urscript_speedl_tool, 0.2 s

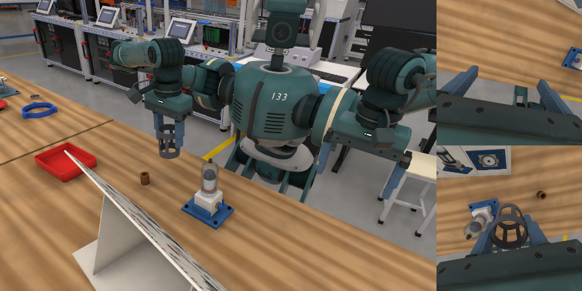R -102 353 604, 0 100 0, -83 0 55, 53. L 278 316 423, 0 100 0, -83 0 56, 110. Base. Camera 560, 3 52 85, 100 -6 0

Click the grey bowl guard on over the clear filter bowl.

speedl(in_tool([-0.046, -0.163, -0.132, 0.00, 0.00, 0.00]), a=5) # right
rq_move(156) # right
speedl(in_tool([0.000, 0.000, 0.000, 0.00, 0.00, 0.00]), a=5) # left
rq_move(0) # left
set_base([0.000, 0.000, 0.00])
